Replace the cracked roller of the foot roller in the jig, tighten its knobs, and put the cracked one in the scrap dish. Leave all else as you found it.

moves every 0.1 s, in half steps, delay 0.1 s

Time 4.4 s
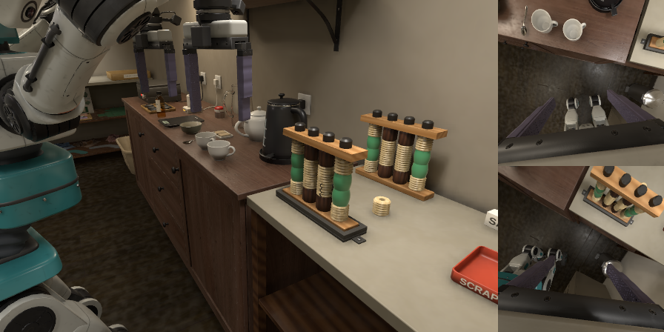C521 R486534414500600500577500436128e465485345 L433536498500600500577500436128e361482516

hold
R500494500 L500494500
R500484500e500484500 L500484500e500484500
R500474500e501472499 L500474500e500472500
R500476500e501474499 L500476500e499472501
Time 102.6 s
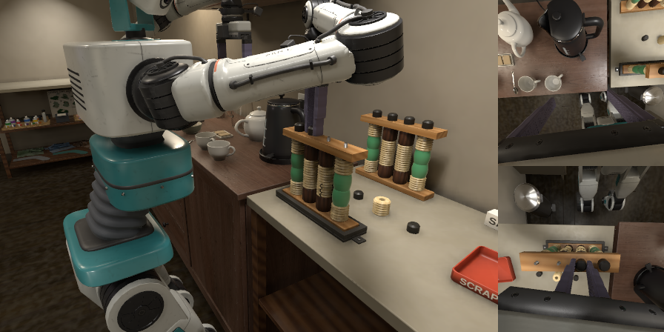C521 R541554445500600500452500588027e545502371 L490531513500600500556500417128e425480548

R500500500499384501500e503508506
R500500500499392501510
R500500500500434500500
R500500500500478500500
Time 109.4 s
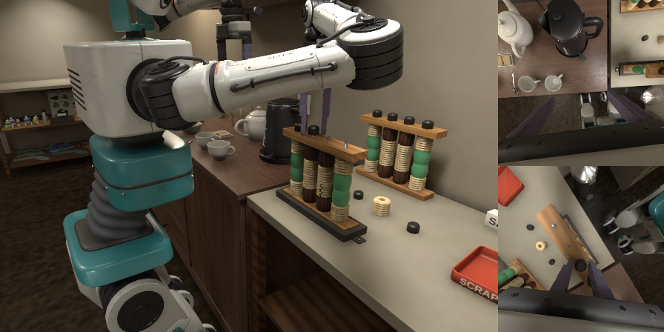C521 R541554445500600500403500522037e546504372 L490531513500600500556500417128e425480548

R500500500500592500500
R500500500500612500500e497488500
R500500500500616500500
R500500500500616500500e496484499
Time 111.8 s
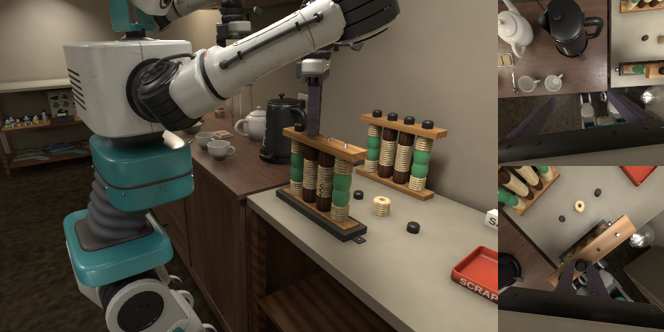C521 R541554445500600500467500406027e540487370 L490531513500600500556500417128e425480548

R500500500500492500500
R500500500501452501500e501504499
R500500500501408501500
R500500500500388500500
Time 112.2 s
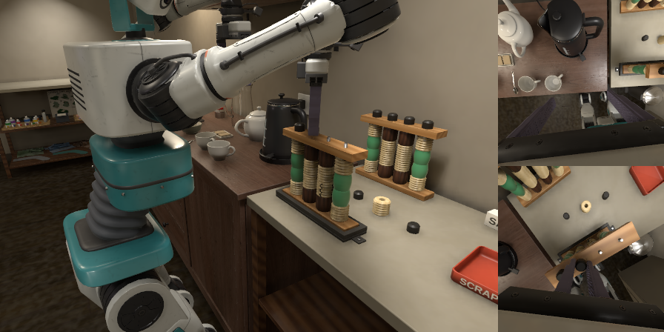C521 R541554445500600500491500400026e540488370 L490531513500600500556500417128e425480548

R500500500500384500500e507516499
R500498500500384500500
R500498500500384500500
R500498500501386501500e506514500
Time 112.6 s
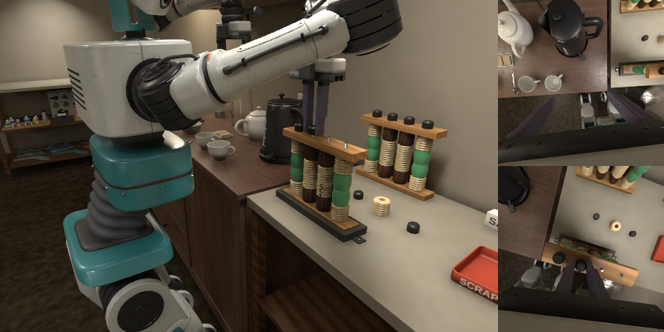C521 R541554445500600500571500430026e542491370 L490531513500600500556500417128e425480548

R500498500501386501500
R499500501501384501500
R499500501501384501500e504512501
R499500501501384501500
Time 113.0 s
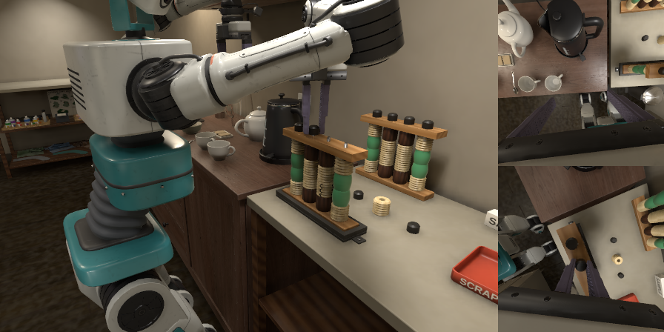C521 R541554445500600500600500510026e543495370 L490531513500600500556500417128e425479548

R499500501500384500500
R499500501500386500500e504514501
R499500501500386503500
R499500501499384501500e503508503
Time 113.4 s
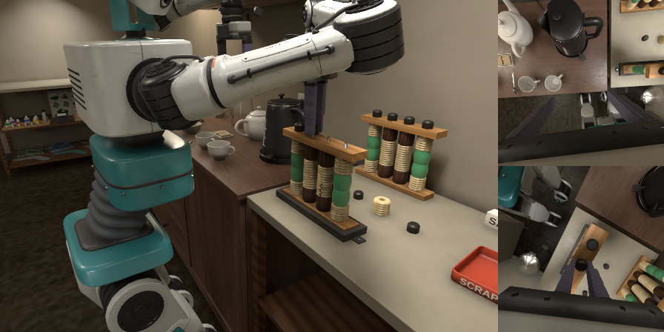C521 R541554445500600500556500583026e544498371 L490532513500600500556500417128e425480548

R497500500500384500500
R499498501499384501500
R499500501499384501500
R497498500500384500500e503508503
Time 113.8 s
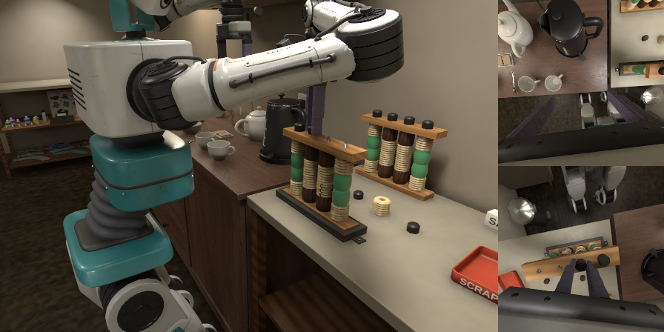C521 R541553445500600500472500596026e545501371 L490531513500600500556500417128e425480548

R499498499500384500500
R500498500499386501500
R500498500500394500500e503510506
R500498500500434500500
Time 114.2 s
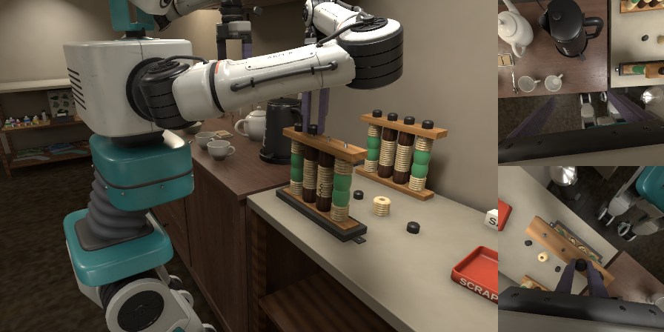C521 R541553445500600500409500540026e546504372 L490531513500600500556500417128e425479548

R500496500500476500500
hold
hold
hold
R500490500
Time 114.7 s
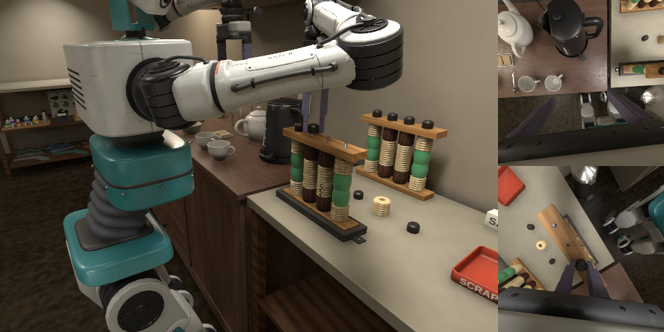C521 R541553445500600500402500521026e546504372 L490531513500600500556500417128e425480548

R500476500
R504464504
R511460512500504500500
R525472523500524500500
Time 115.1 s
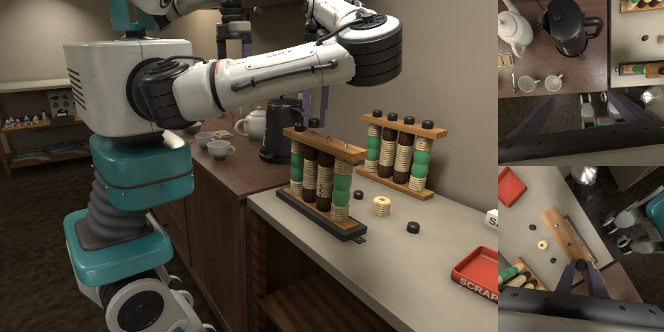C521 R541548445500600500402500522026e546502374 L490531513500600500556500417128e425480548

R538490533500548500500e499484531
R546504542499576499500e498482535
R549512545500598497500
R547524543501608499500
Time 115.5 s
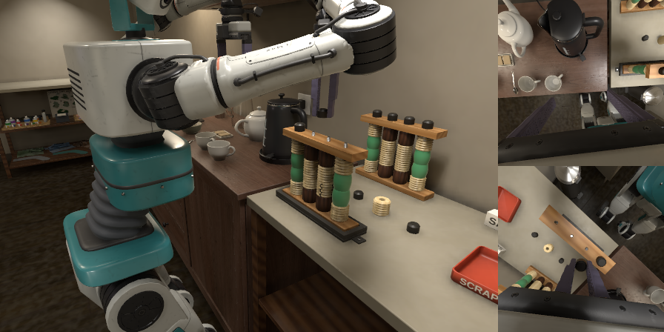C521 R549545452499600499416500554026e546499381 L490531513500600500556500417128e425480548

R545536540501610499500
R539552535499610499500e501508527
R532562530500608497500e502512523
R526568525501608499500e504520516
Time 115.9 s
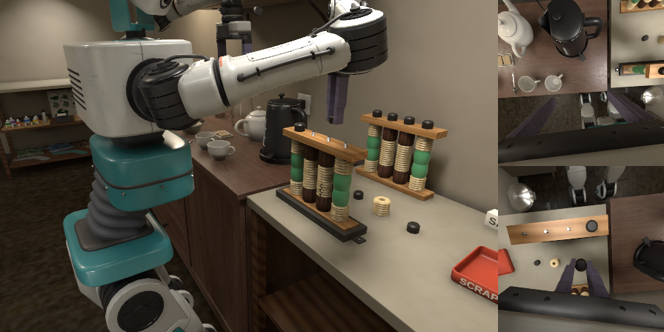C521 R558553461499600499484501599026e546500389 L490531513500600500556500417128e425480548

R524574522501610499500e504526516
R524574522500610500500e503526517
R522574520500610500500e502524523
R522572520500610500500
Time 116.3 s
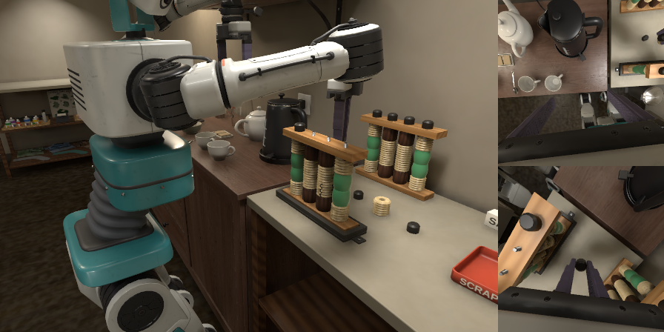C521 R564569466499600500562500578026e547505393 L490531513500600500556500417128e425480548

R522572520500606497500
R521574519500586497500
R518576519500562500500
R514580514500532500500
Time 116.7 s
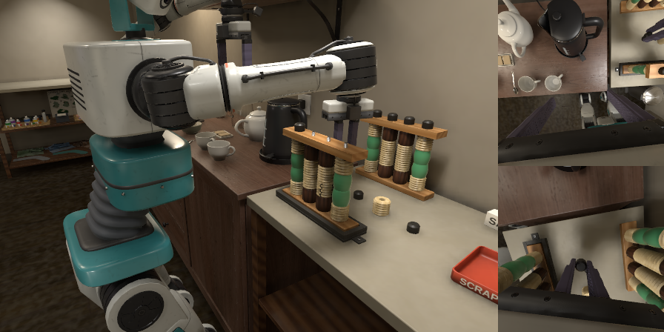C521 R569585471500600500599500513026e547512399 L490531513500600500556500417128e425480548

R508580509501510499500e498536516
R503564503e500522508
R501544499e500520503
R500530500e499516499
